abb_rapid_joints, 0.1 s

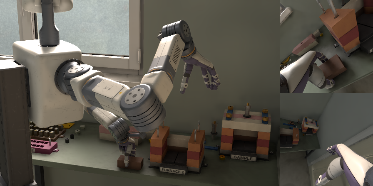R joints 109 89 -75 125 -92 88 -145, 420 -381 491, 0 0 -100, 100 0 0, 96, tips 15 -12 123, 21 106 124, 4 106 125, -13 107 122, -28 104 102. L joints 44 19 -93 101 15 -106 129, 416 65 32, 0 0 -100, -72 -70 0, 67, tips 15 -6 125, 23 -88 126, 6 -88 126, -10 -40 66, -22 -39 60. Torso joints 821. Base. Camera -459 -1431 896, 50 81 -30, 85 -53 0
T_ROB_R: MoveAbsJ [109.3,89.4,-75.4,124.8,-91.9,87.6,-144.5], vmax, fine, tool0;
T_ROB_R: g_MoveTo 96.0;
T_ROB_R: Set_thumb [15.0,-12.0,123.1];
T_ROB_R: Set_index [21.1,105.7,124.2];
T_ROB_R: Set_middle [4.0,106.3,125.3];
T_ROB_R: Set_ring [-12.5,106.7,121.6];
T_ROB_R: Set_little [-28.1,104.4,102.2];
T_ROB_L: MoveAbsJ [44.1,19.0,-93.2,100.9,15.0,-106.1,128.6], vmax, fine, tool0;
T_ROB_L: g_MoveTo 66.9;
T_ROB_L: Set_thumb [14.9,-5.9,124.5];
T_ROB_L: Set_index [23.4,-87.7,125.8];
T_ROB_L: Set_middle [6.4,-88.0,125.7];
T_ROB_L: Set_ring [-9.9,-40.0,66.0];
T_ROB_L: Set_little [-21.8,-38.7,60.0];
Set_torso [821.0];
Set_base [0.0,0.0,0.0];

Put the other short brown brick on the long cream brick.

T_ROB_R: Set_thumb [14.9,-12.0,123.1];
T_ROB_L: g_MoveTo 58.8;
T_ROB_L: Set_thumb [14.9,-9.9,124.5];
T_ROB_L: Set_index [23.4,-84.8,125.8];
T_ROB_L: Set_middle [6.4,-83.1,125.7];
T_ROB_L: Set_ring [-9.9,-40.0,65.9];
T_ROB_L: Set_little [-21.4,-38.5,59.3];
